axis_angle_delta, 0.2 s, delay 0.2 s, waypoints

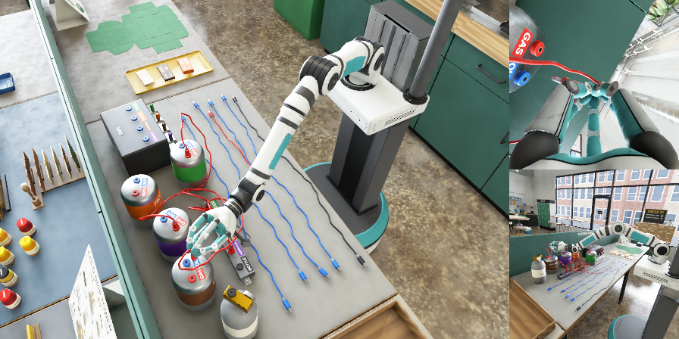R 910 370 285, 92 40 -7, 22 -35 91, 7, tips 0 -11 146, 4 -2 143, 9 7 145, -8 9 145, -12 -2 144. Base. Camera 1008 910 1285, -30 -56 -78, -88 47 0

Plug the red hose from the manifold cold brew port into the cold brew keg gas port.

position: 2.1 1.9 -1.6; rotation: 0.91 -0.42 0.04 4.8; gripper: 1.0; thumb: 0.0 1.8 -1.2; index: -1.8 0.7 -1.5; middle: -1.7 -1.9 -1.8; ring: 1.6 -2.0 -1.7; little: 2.1 0.4 -1.4
base: 0.0 0.0 0.0
